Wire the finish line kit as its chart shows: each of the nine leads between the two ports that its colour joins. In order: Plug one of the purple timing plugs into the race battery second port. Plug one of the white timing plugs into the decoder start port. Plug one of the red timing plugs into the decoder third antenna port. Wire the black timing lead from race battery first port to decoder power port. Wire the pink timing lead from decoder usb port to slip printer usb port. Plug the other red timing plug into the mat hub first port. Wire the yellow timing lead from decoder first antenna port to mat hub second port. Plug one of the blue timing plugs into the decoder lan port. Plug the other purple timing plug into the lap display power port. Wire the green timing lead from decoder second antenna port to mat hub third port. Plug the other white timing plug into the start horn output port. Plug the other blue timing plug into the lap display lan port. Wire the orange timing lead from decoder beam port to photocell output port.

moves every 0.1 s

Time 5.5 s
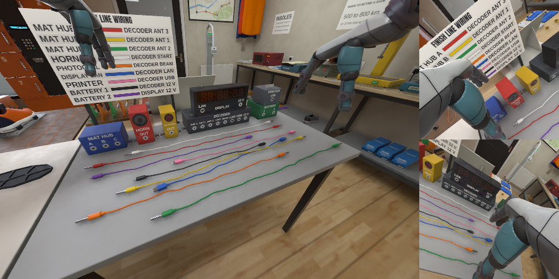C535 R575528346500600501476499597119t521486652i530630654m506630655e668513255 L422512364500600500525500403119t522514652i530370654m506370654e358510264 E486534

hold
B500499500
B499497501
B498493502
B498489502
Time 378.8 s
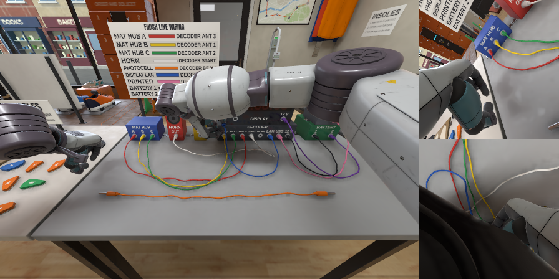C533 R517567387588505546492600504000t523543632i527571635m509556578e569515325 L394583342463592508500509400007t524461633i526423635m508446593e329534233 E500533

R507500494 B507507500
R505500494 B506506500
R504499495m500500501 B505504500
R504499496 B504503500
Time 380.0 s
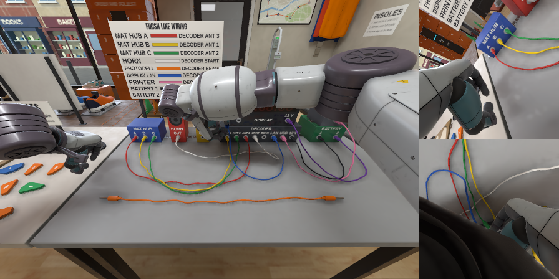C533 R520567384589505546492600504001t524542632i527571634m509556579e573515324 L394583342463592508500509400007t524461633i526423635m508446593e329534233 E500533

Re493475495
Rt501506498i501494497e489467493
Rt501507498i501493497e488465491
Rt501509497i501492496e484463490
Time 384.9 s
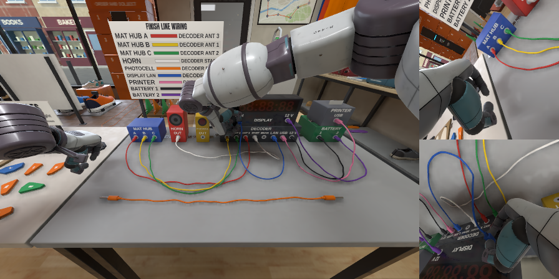C533 R534566392588507546491600502000t524543633i527571635m509556579e572492317 L394583342463592508500509400007t524461633i526423635m508446593e329534233 E500533

Re505509503
R501499505e506510503
Re505507502
hold
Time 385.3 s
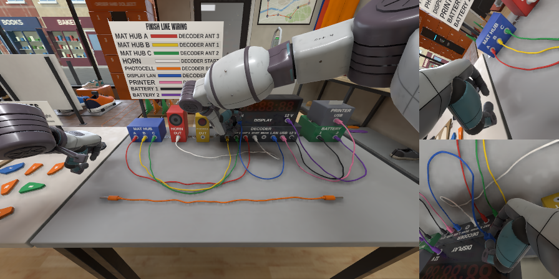C533 R534567393588507546491600501000t525543633i527571635m509556579e575496318 L394583342463592508500509400007t524461633i526423635m508446593e329535233 E500533

hold
hold
R500499505
hold
R500499506
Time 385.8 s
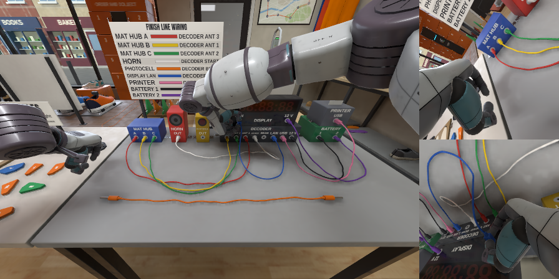C533 R534567393588507546491600501000t525543633i527571635m509556579e574496319 L394583342463592508500509400007t524461633i526423635m508446593e329534233 E500533

R501499507
R501499507
Rt502517491i504483490
R501499507
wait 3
R501499506
R501499504
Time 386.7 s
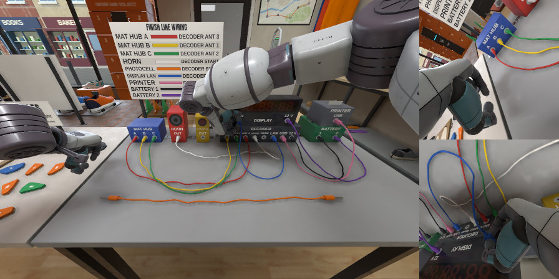C533 R534567393588507547491600501000t525543633i527571635m509556579e575496319 L394583342463592508500509400007t524461633i526423635m508446593e329534233 E500533

R501499503
Rt501513494i503487493
R500499503t500505498i501495498
Rt500499500i500501500
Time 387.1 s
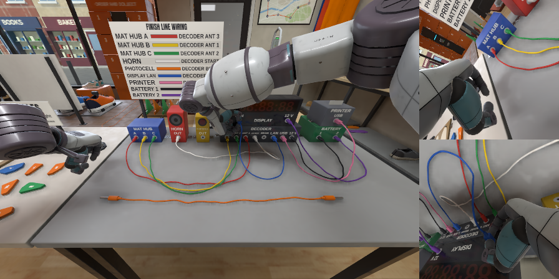C533 R534566393588507547491600501001t525543633i527572635m509556579e575496318 L394583342463592508500509400007t524461633i526423635m508446593e329534233 E500533

hold
Rt500499500
Rt500499500i500501500
Rt500497500i499503500
Rt500495500i499504499
Rt500496500i499504499
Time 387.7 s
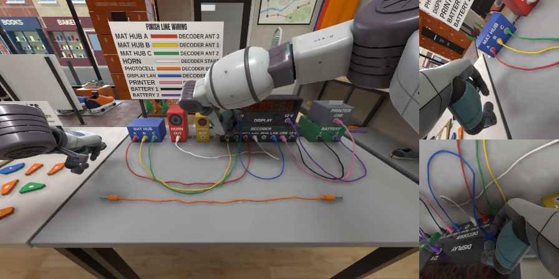C533 R534566393588507547491600501006t525539633i526576635m509556579e575496318 L394583342463592508500509400007t524461633i526423635m508446593e329534233 E500533

Rt500499500i500501500
R501500502t500501500
R501501501
R501502500
hold
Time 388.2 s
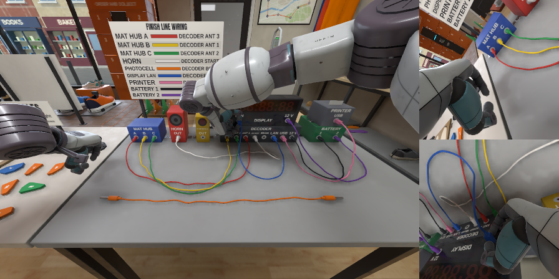C533 R534567393588507547491600501007t525539633i526577635m509556578e575496318 L394583342463592508500509400007t524461633i526423635m508446593e329534233 E500533

hold
hold
R500501497500502499500
R501501494501503498500
R501501492501503497500i500501500m500499502
